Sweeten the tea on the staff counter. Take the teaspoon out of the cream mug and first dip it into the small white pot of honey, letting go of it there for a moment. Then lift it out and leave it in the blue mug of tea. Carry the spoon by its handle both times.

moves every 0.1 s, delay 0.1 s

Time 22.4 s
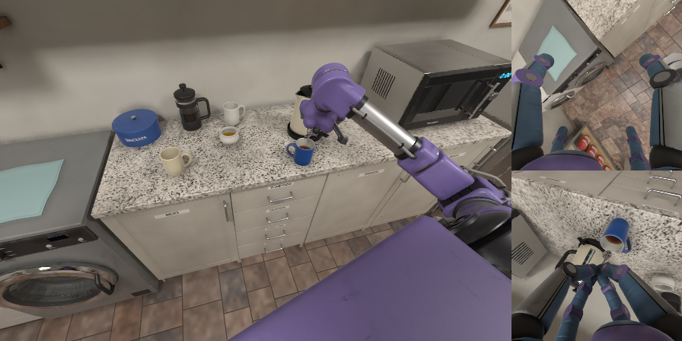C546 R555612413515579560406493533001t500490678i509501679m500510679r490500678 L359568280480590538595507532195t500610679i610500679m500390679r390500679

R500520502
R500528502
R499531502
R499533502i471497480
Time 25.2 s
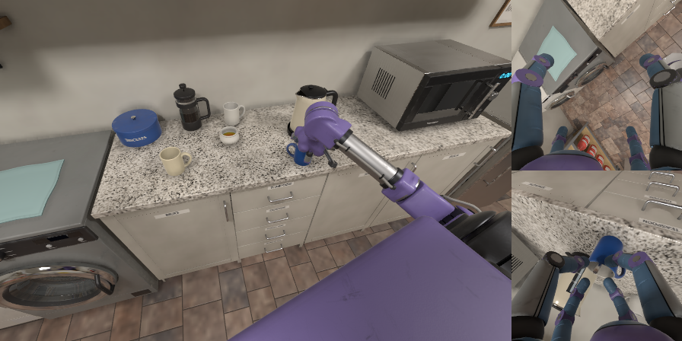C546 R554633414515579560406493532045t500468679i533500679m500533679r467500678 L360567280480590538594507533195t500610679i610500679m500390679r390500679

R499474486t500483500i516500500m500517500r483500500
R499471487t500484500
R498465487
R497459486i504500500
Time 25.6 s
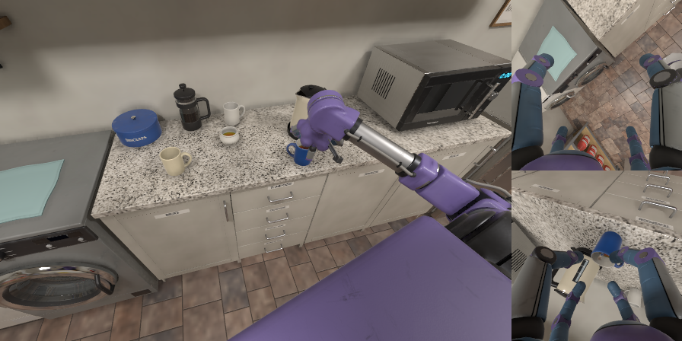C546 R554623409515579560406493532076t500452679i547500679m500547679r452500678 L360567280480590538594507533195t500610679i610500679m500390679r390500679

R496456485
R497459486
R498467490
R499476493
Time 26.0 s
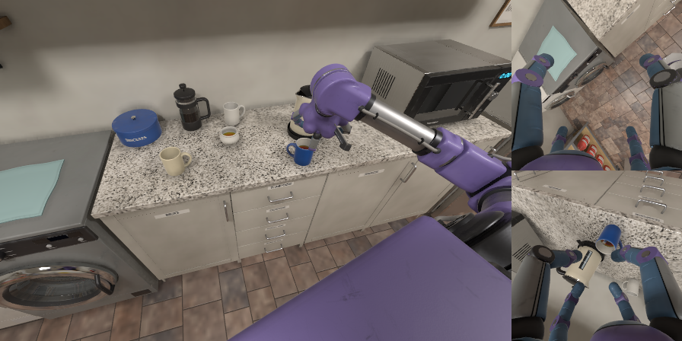C546 R553606403515579560406493532079t500450679i549500679m500549679r450500678 L360567280480590538594507533195t500610679i610500679m500390679r390500679

R499487496
R500495499
hold
hold
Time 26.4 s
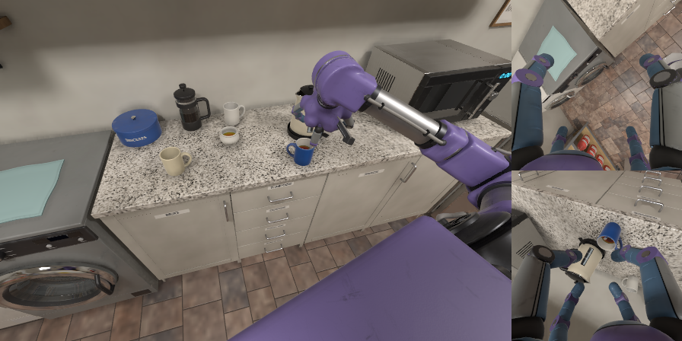C546 R552601401514579560406493532079t500450679i549500679m500550679r450500678 L360567280480590538594507533195t500610679i610500679m500390679r390500679

hold
hold
hold
hold
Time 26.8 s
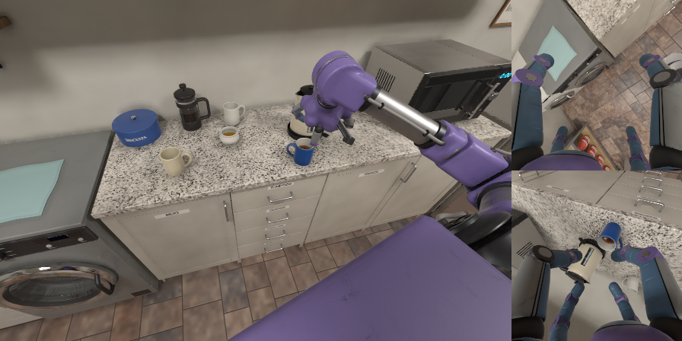C546 R552601401515579560406493532079t500450679i549500679m500549679r450500678 L360567280480590538594507533195t500610679i610500679m500390679r390500679

hold
hold
hold
hold
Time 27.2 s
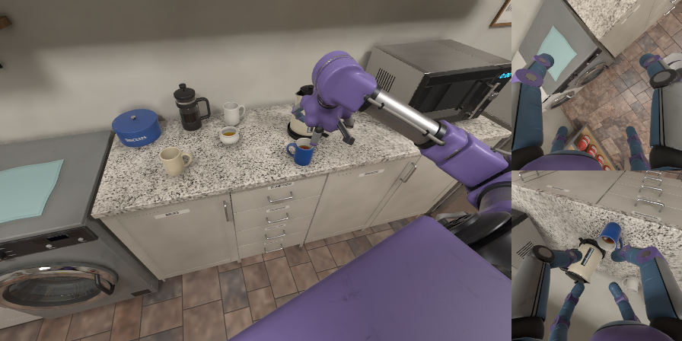C546 R552601401515579560406493532079t500450679i549500679m500550679r450500678 L360567280480590538594507533195t500610679i610500679m500390679r390500679

hold
hold
hold
hold
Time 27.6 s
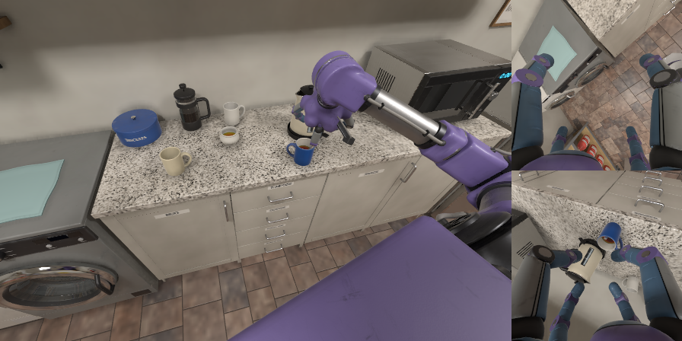C546 R552601401515579560406493532079t500450679i549500679m500550679r450500678 L360567280480590538594507533195t500610679i610500679m500390679r390500679

done
